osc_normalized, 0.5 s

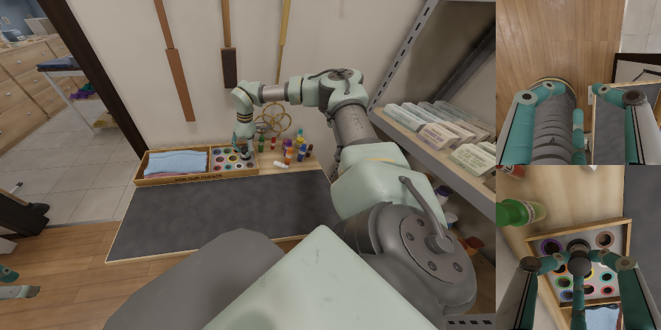R 545 -358 71, 0 0 -100, -37 93 0, 31, tips 0 -22 147, 21 13 146, -20 12 146. L 390 301 145, 18 1 -98, 98 1 18, 48, tips 0 32 147, 27 -16 147, -28 -16 147. Base. Head -36 46. Camera 91 -47 545, 56 -41 -72, -58 -81 0

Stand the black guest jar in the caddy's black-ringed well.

[-0.004, -0.004, -0.035, 0.000, 0.000, 0.000, 0.77, 0.000, 0.000, 0.000, 0.000, 0.000, 0.000, 0.006, -0.006, -0.005, 0.000, 0.000, 0.000, 0.000, 0.000, 0.000, 0.32, 0.000, 0.000, 0.000, 0.000, 0.000, 0.000, 0.000, 0.000, 0.000, 0.000, 0.000, 0.000, 0.000, 0.000]
